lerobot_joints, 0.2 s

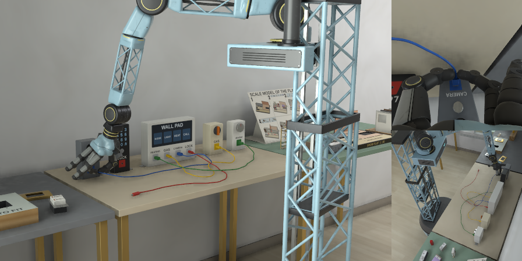R joints -36 79 -5 87 33 -9 -78, 718 366 34, 39 7 -92, 15 98 14, 3, tips 0 -16 158, 30 121 161, 0 11 160, -30 120 161. Torso joints 783. Base. Camera -912 1798 638, 60 -77 -20, -79 -62 1
{"j1.pos": -36.2, "j2.pos": 79.1, "j3.pos": -5.3, "j4.pos": 87.2, "j5.pos": 33.3, "j6.pos": -8.6, "j7.pos": -77.6, "grip.pos": 2, "thumb_x.pos": 0.0, "thumb_y.pos": -16.0, "thumb_z.pos": 158.1, "index_x.pos": 30.3, "index_y.pos": 120.7, "index_z.pos": 160.6, "middle_x.pos": 0.0, "middle_y.pos": 10.7, "middle_z.pos": 160.2, "ring_x.pos": -30.3, "ring_y.pos": 119.6, "ring_z.pos": 161.5, "t1.pos": 783.0, "forward.pos": 0.0, "left.pos": 0.0, "turn_left.pos": 0.0}

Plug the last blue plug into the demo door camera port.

{"j1.pos": -36.5, "j2.pos": 79.1, "j3.pos": -5.5, "j4.pos": 87.1, "j5.pos": 33.4, "j6.pos": -8.5, "j7.pos": -77.6, "grip.pos": 0, "thumb_x.pos": 0.0, "thumb_y.pos": -12.0, "thumb_z.pos": 158.1, "index_x.pos": 30.3, "index_y.pos": 124.3, "index_z.pos": 157.1, "middle_x.pos": 0.0, "middle_y.pos": 5.7, "middle_z.pos": 160.2, "ring_x.pos": -30.3, "ring_y.pos": 124.3, "ring_z.pos": 157.0, "t1.pos": 783.0, "forward.pos": 0.0, "left.pos": 0.0, "turn_left.pos": 0.0}
